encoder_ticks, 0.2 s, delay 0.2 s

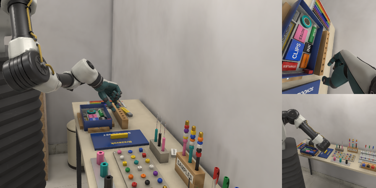R joints -41 35 122 -17 -49 13, 272 -413 94, 9 -58 -81, 97 22 -5, 23, tips 15 19 124, 15 71 125, 7 44 74, -10 40 66, -21 39 59. Torso joints 433. Base. Camera -666 -972 494, 87 41 -29, 44 -90 5
1587,2441,3435,1851,1494,2197,23,15,19,124,15,71,125,7,44,74,-10,40,66,-21,39,59,433,0,0,2048

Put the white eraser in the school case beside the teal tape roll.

1658,2607,3297,1913,1350,2580,20,15,22,125,15,71,125,6,43,74,-10,40,67,-20,39,59,433,0,0,2048
